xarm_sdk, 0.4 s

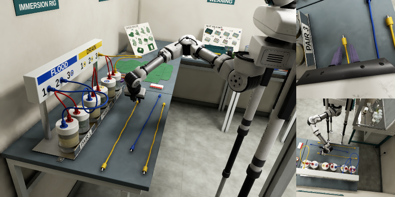R 748 -119 42, 1 -56 -83, -100 0 -1, 23. Camera 484 960 668, 16 -86 -48, -97 -22 8
arm.set_servo_cartesian([748.2, -119.4, 42.3, -179.4, -34.1, -90.1])
arm.set_gripper_position(181)

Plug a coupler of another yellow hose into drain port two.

arm.set_servo_cartesian([750.7, -143.9, 23.5, -180.0, -34.7, -89.1])
